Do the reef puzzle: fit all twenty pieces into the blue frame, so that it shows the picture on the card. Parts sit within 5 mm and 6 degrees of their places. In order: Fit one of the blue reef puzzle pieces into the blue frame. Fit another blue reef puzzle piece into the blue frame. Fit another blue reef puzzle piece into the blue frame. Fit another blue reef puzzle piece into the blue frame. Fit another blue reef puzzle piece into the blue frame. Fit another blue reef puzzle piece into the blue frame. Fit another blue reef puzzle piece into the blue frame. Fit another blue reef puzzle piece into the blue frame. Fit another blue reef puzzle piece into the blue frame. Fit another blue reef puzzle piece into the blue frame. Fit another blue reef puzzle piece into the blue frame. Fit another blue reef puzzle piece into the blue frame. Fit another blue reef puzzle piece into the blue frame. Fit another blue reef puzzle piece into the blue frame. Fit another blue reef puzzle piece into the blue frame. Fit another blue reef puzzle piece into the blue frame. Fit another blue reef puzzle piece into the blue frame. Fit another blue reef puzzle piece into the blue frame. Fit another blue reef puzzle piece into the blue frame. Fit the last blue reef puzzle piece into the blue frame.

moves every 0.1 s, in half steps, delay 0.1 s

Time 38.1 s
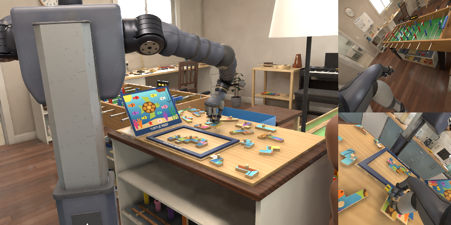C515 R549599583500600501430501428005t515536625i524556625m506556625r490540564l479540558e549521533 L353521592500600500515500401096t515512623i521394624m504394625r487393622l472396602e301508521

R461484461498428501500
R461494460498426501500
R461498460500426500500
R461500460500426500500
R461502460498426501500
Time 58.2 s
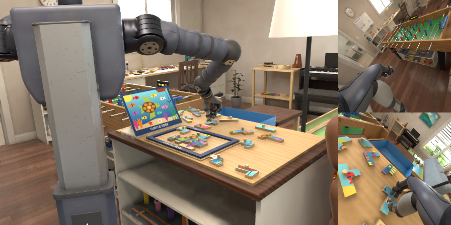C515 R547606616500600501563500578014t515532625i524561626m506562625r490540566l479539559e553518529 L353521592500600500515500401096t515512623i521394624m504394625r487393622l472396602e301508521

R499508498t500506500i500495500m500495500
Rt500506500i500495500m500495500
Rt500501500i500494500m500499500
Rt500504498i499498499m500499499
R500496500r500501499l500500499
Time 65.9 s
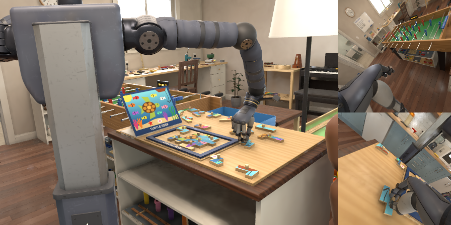C515 R572608536500600500425500434005t515536624i524556625m506556625r490541565l479539559e562503509 L353521592500600500515500401096t515512623i521394624m504394625r487393622l472396602e301508521

R494448500r500500498
R465440505500506500500
R433446509500510500500e503452475
R410468512500514500500e501466476
R400490513500516500500
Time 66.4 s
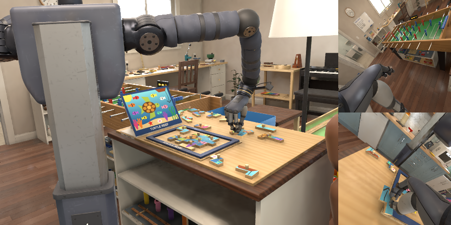C515 R559595538501600501421501439005t515536624i524557625m507556625r490540563l478539557e562491504 L353521592500600500515500401096t515512623i521394624m504394625r487393622l472396602e301508521

R406504511499516503500
R421514512501514502500
R449526507
R479534502
R496524500
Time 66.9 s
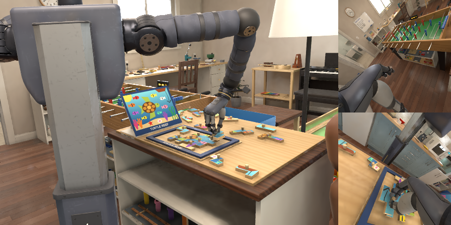C515 R542599540500600500415500447005t515536624i524557625m507556625r490540563l478539557e562492504 L353521592500600500515500401096t515512623i521394624m504394625r487393622l472396602e301508521

hold
hold
hold
hold
hold
R503502501498502501500
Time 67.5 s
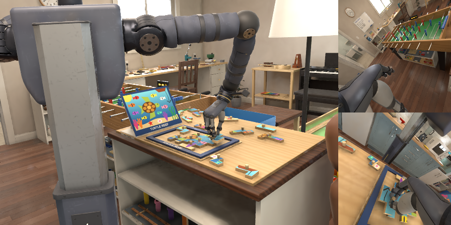C515 R542601540500600500415500447005t515536624i524557625m507556625r490540563l478539557e562494505 L353521592500600500515500401096t515512623i521394624m504394625r487393622l472396602e301508521

R503506503496504500500
R503510503495506498500
R503512501
R500512500t501503500r500500499
R500510500
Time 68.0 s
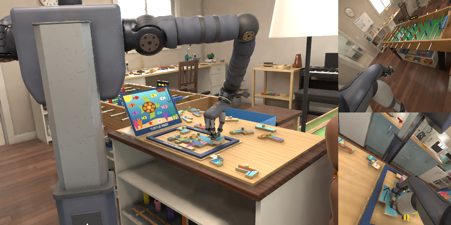C515 R543603540501600498414499450005t515536624i524557625m507556625r490540563l478539557e562496506 L353521592500600500515500401096t515512623i521394624m504394625r487393622l472396602e301508521

R500510500
R499510498
R497510499500498500500
R499508498
R499508498
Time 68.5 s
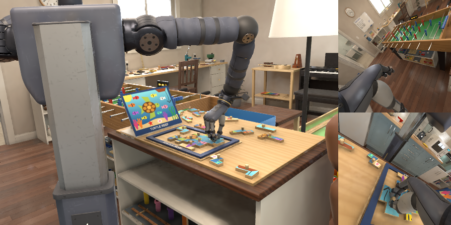C515 R542606540501600498414500449005t515537625i524557625m507557626r490540563l478539557e562499507 L353521592500600500515500401096t515512623i521394624m504394625r487393622l472396602e301508521

hold
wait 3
R500500500t500502499m500499500
Rt500501500i500499500m500499500
R500498500t500499500i500501500m500501500
R500494500t500497500i500503500m500503500
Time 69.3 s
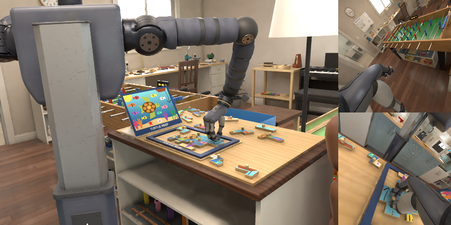C515 R542606540501600498414500449006t515536625i524557625m507556626r490540563l478539557e562499507 L353521592500600500515500401096t515512623i521394624m504394625r487393622l472396602e301508521

R500484500t500496500i500504500m500504500
R503474501500502500500t500494500i500506500m500506500r500500501
R519468503500514500500i500504500r500500502l500500501
R539466506500528500500l500500502
R559478509500544500500r500500502
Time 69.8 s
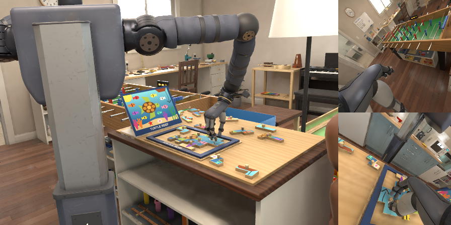C515 R545601541501600498411500455018t515530625i524563625m507563625r490540564l478539558e562493505 L353521592500600500515500401096t515512623i521394624m504394625r487393622l472396602e301508521

R575492511502556499500t500500499
R582500513502560499500r500500501
R582500513503560501500
R580500514502560499500
R580500514502560499500
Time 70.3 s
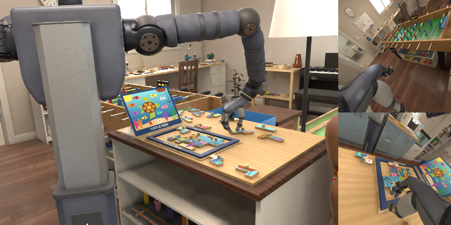C515 R565599544499600499400499506019t515530624i524564625m507564625r490540566l478539559e562493504 L353521592500600500515500401096t515512623i521394624m504394625r487393622l472396602e301508521

R580500514502562499500
R580500514502562499500
R582500513501560497500
R580500514499560498500
R576502513500558500500
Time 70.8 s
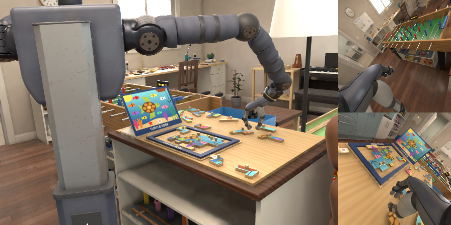C515 R586599547499600500417500555019t515530624i524564625m507564625r490540566l478539559e562497505 L353521592500600500515500401096t515512623i521394624m504394625r487393622l472396602e301508521

R569508512502552499500
R553520509501540497500
R534528506501526497500
R516522502499514498500
hold
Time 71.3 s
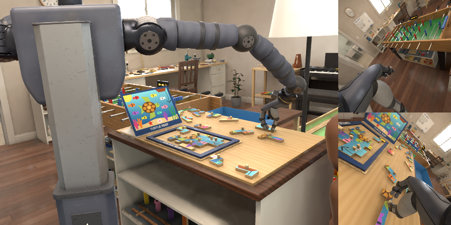C515 R602602550500600500447500585019t515530624i524564625m507564625r490540566l478539559e562506508 L353521592500600500515500401096t515512623i521394624m504394625r487393622l472396602e301508521

hold
hold
hold
hold
R500512500
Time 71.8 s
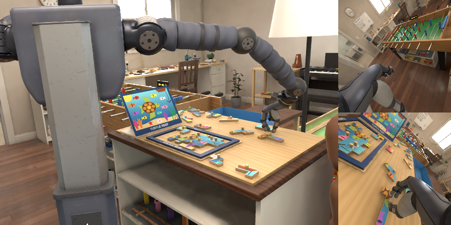C515 R603603550500600500449500586019t515530624i524564625m507564625r490540566l478539559e562507508 L353521592500600500515500401096t515512623i521394624m504394625r487393622l472396602e301508521

R499524498t500503500i500496500m500495500
R497524499t500504500i500495500
R500516500i500495500m500494500
R500508500t500503501i500494500m500494500
Rt500503501i500495500m500494500
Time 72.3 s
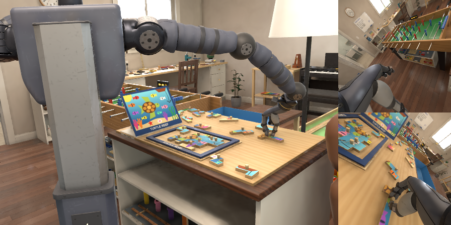C515 R602608550500600500449500586010t515533624i524559626m507558626r490540566l478539559e561512509 L353521592500600500515500401096t515512623i521394624m504394625r487393622l472396602e301508521

Rt500504500i499494500m500494500
Rt500502499i499498500m500498499
R500496500t500504498i499499499r500500499l501500499
R500472500r500500498
R496444500500496500500t500504499l501500498
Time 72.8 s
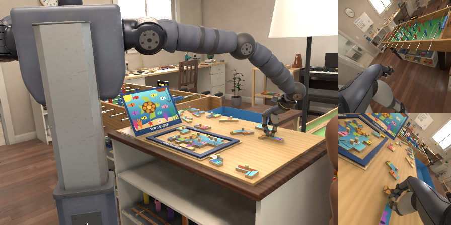C515 R602606550500600499449501586006t515535624i523555625m507555626r490540565l479539558e561509509 L353521592500600500515500401096t515512623i521394624m504394625r487393622l472396602e301508521

R475438503500476500500m499498499r500500498
R451450506501456502500
R435470510501442502500
R431488510500434500500
R431498510500432500500
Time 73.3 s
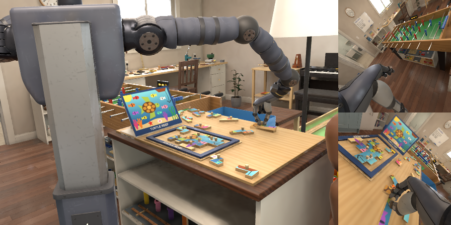C515 R592595552500600500422500563005t515535624i523555625m506555626r490540563l479539557e562498506 L353521592500600500515500401096t515512623i521394624m504394625r487393622l472396602e301508521

R429500511499432503500
R426500509499432503500
R426500509500432500500
R428500509500432500500
R429500511500432500500
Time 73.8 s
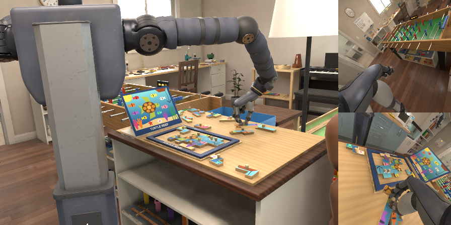C515 R570595555500600500400500497005t515535624i523555625m506555626r490540563l479539557e562499508 L353521592500600500515500401096t515512623i521394624m504394625r487393622l472396602e301508521

R431500510498432501500
R429500511498432501500
R429500511500432500500
R429500511500432500500
R429500511500432500500t499503499i500499500
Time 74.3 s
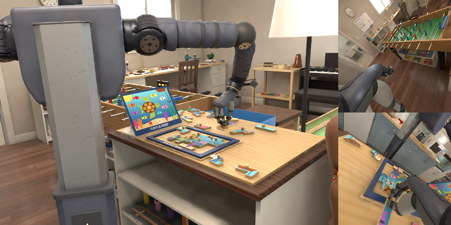C515 R551595558500600500423500437005t515535624i523555625m506555626r490540563l479539557e561504512 L353521592500600500515500401096t515512623i521394624m504394625r487393622l472396602e301508521

R428500509500434500500e491522532
R429500511500434500500e487524537
R429498511500432500500
R428500509497432499500
R429500511499434498500
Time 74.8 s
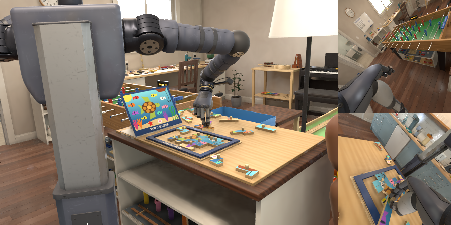C515 R531595561500600500476500403005t515535624i524555626m506555626r490540563l479539557e557512521 L353521592500600500515500401096t515512623i521394624m504394625r487393622l472396602e301508521

R428500509500434500500
R428500509498432501500
R428502509498432501500
R429502511500434500500
R435506510500440500500
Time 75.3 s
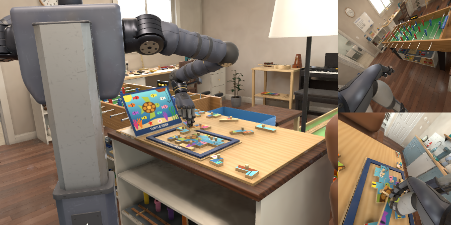C515 R514595563500600500533500406005t515535624i524555626m506555626r490540563l479539557e551519531 L353521592500600500515500401096t515512623i521394624m504394625r487393622l472396602e301508521

R445514507500448500500e467520541
R465526503500468500500e474510532
R486534501500486500500e484506519
R498524501e493508505
Re498504501
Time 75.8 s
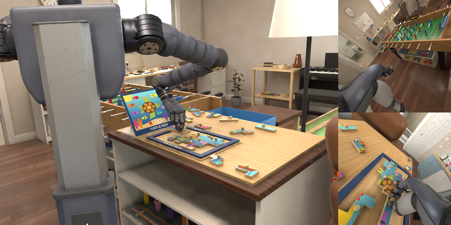C515 R504601565500600500562500422005t515535624i524555626m506555626r490540563l479539557e543525540 L353521592500600500515500401096t515512623i521394624m504394625r487393622l472396602e301508521

hold
hold
hold
R501504502500496496500
R501508504499494492500
R500510504
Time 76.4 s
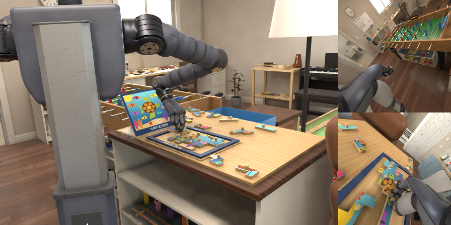C515 R504602565502600500563499423005t515535624i524555626m506555626r490540563l479539557e542526541 L353521592500600500515500401096t515512623i521394624m504394625r487393622l472396602e301508521

R499510503499498498500
R500510500
R501510497
R501510497
R499510498500502500500
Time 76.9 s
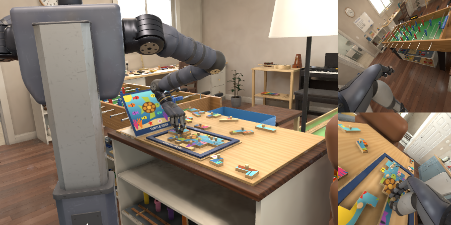C515 R504605565504600499564497423005t515535624i524555626m506555626r490540563l479539557e541527542 L353521592500600500515500401096t515512623i521394624m504394625r487393622l472396602e301508521

R499510496
R499508496500502500500
hold
hold
Rt500502499
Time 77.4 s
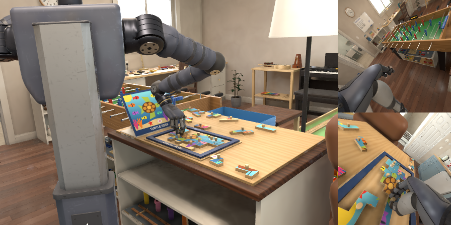C515 R504606565504600499563497422005t515535624i524555626m506555626r490540563l479539557e541528542 L353521592500600500515500401096t515512623i521394624m504394625r487393622l472396602e301508521

R500498500t500501500m500499500
Rt500499500i500501500m500501500
R500494500t500498500i500503500m500502500
R500484500t500497500i500504500m500504500
R501474502500498500500t500496500i500505500m500505500
R502468516500484500500i500506500m500507500r500500501l500500501e501476513
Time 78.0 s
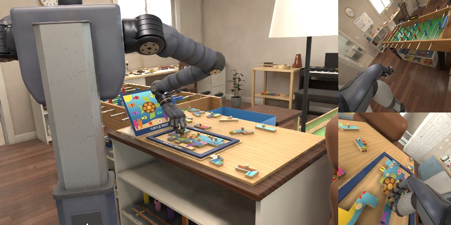C515 R504604565504600499563497423011t515532624i524558626m506558626r490540563l479539557e542527541 L353521592500600500515500401096t515512623i521394624m504394625r487393622l472396602e301508521

R506468532500468500500t500499500r500500502l500500502e497468520
R507478551500450500500m500502500e491466527
R510490563500438500500r500500502e487474527
R510496569500432500500l500500501e490480519
R509500567499430503500
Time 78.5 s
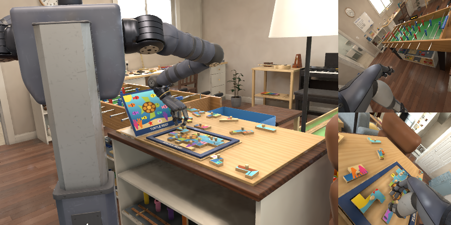C515 R506598575504600501586497449018t515530624i524563626m506563626r490540565l479539559e540520547 L353521592500600500515500401096t515512623i521394624m504394625r487393622l472396602e301508521

R511500567501430502500
R512500568500432500500
R512500568500432500500
R512500570500430500500
R512500568500430500500
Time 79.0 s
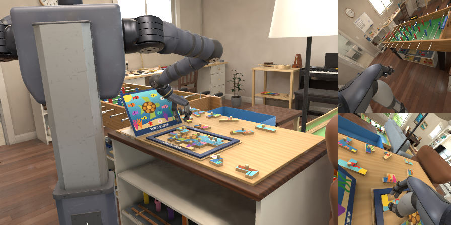C515 R509598594502600501599498511018t515530624i524563626m506563626r490540566l479539560e540516548 L353521592500600500515500401096t515512623i521394624m504394625r487393622l472396602e301508521

R512500568501430502500
R510500569501430502500
R512500568501430502500
R512500568501430502500
R511498571500430500500
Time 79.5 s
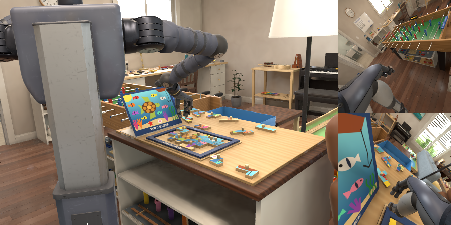C515 R512599613500600501571499570018t515530624i524563626m506563626r490540566l479539560e544512544 L353521592500600500515500401096t515512623i521394624m504394625r487393622l472396602e301508521

R510500569500432500500
R509502567499432503500
R510504563499436503500
R510506558501442502500
R507514546503454501500
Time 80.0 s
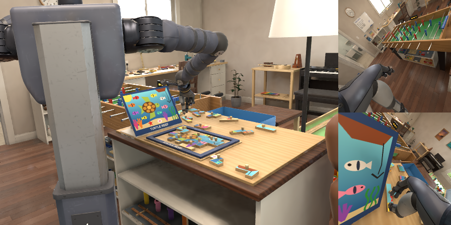C515 R515599632500600499510501599018t515530624i524563626m506563626r490540566l479539560e542509547 L353521592500600500515500401096t515512623i521394624m504394625r487393622l472396602e301508521

R505524535503468501500
R503522518502482499500
hold
hold
hold
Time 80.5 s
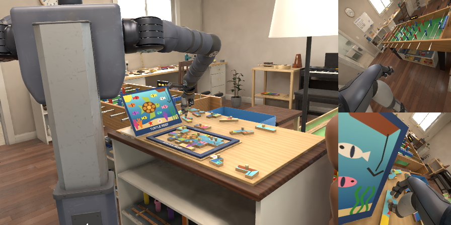C515 R516603639500600500489500599018t515530624i524563626m506563626r490540566l479539560e539511551 L353521592500600500515500401096t515512623i521394624m504394625r487393622l472396602e301508521

R499512498
R501524497t500504500i500495500m500495500
R499524498t500505500m500494500
R500516500t500505500i500494500m500494500
Rt500505500i500494500m500494499
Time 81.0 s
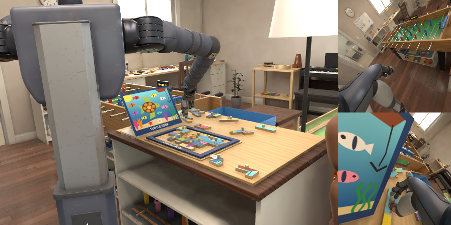C515 R516607638500600500490500599012t515533624i524560626m506559626r490540566l479539560e538513551 L353521592500600500515500401096t515512623i521394624m504394625r487393622l472396602e301508521

Rt500504500i500494500m500494499
Rt500501500i500497500m500499500
Rt501503499i499499499m500500499r500500499l500500499
R500496500m500500499r500500498l500500498
R500472500
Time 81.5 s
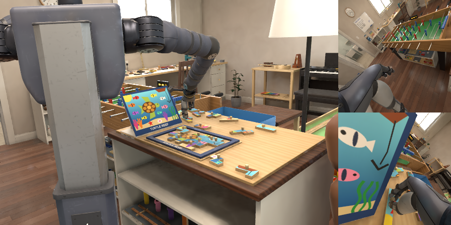C515 R516608638500600500490500599005t515535625i524555626m506555626r490540566l478539559e537513552 L353521592500600500515500401096t515512623i521394624m504394625r487393622l472396602e301508521

R500446496500504500500i500498499r500500498
R502444482498520501500
R503456469498538501500
R504468462500554500500
R506482455500566500500
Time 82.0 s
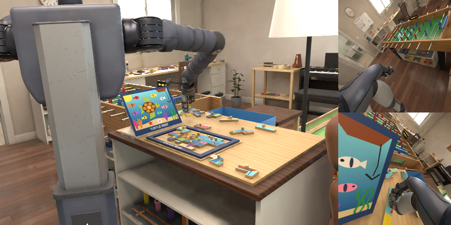C515 R516597635500600499504501600005t515536625i524556626m506556625r490540563l478539558e543508547 L353521592500600500515500401096t515512623i521394624m504394625r487393622l472396602e301508521

R506494448500574500500
R505498447500576500500
R507500446500578500500
R507502446500578500500
R504504445497576499500
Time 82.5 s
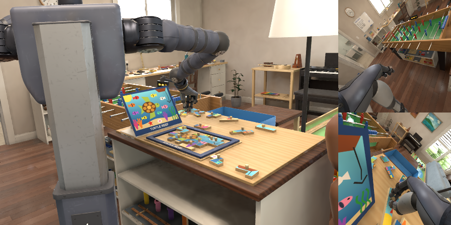C515 R518594620500600501571499570005t515536625i524556626m506556625r490540563l478539558e545510544 L353521592500600500515500401096t515512623i521394624m504394625r487393622l472396602e301508521

R504504445497576499500e482506520
R506502444498576501500
R506502444498576501500
R506502444496578501500
R504504445496578501500
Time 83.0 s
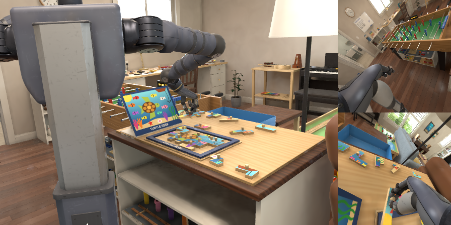C515 R520594605501600501600499507005t515536625i524556626m506556625r490540563l478539558e541513548 L353521592500600500515500401096t515512623i521394624m504394625r487393622l472396602e301508521

R504504445498576501500
R506504444498576501500
R506502444498576501500
R506502444499578503500
R506506448499572503500
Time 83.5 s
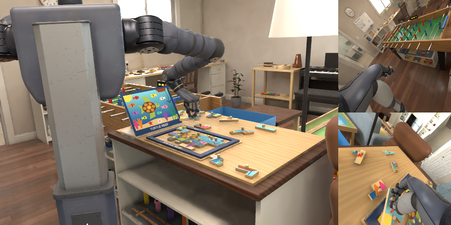C515 R521595590501600500580500440005t515536625i524556626m506556625r490540563l478539558e542516545 L353521592500600500515500401096t515512623i521394624m504394625r487393622l472396602e301508521

R505510453498566501500
R503520464498548501500
R502532482498526501500
R502530493500510500500
hold
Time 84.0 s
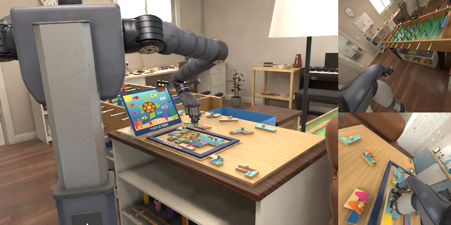C515 R523599581500600499547499412005t515536625i524556626m506556625r490540563l478539558e544518543 L353521592500600500515500401096t515512623i521394624m504394625r487393622l472396602e301508521

R500502500
hold
hold
R500502500501498502500
R501506502501496508500
R502510499
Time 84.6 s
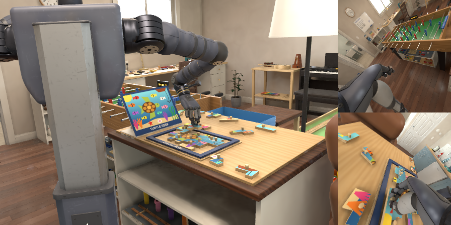C515 R523601581499600500547501412005t515536625i524556626m506556625r490540563l478539558e544518542 L353521592500600500515500401096t515512623i521394624m504394625r487393622l472396602e301508521

R502510499501500504500
R500512500e499496503
R500512500
R500510500
R500510500500498500500
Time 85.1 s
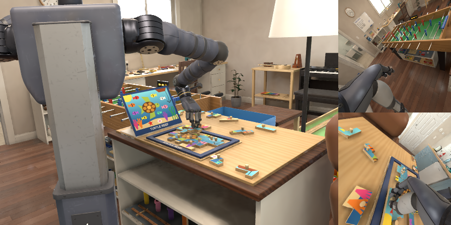C515 R523604581496600501547503412005t515536625i524556626m506556625r490540563l478539558e544519543 L353521592500600500515500401096t515512623i521394624m504394625r487393622l472396602e301508521

R499508503
R499508503
R501506502
R500502500
hold
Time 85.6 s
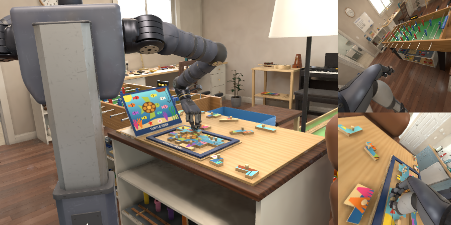C515 R523606581496600501548503412005t515536625i524556625m506556625r490540563l478539558e543519543 L353521592500600500515500401096t515512623i521394624m504394625r487393622l472396602e301508521

hold
Rt500502499i500499500l500500499
R500498500t500501500l500500499
Rt500499500i500501500m500501500l500500501
R500496500t500498500i500502500m500503500l500500501
R500484500t500497500i500504500m500504500
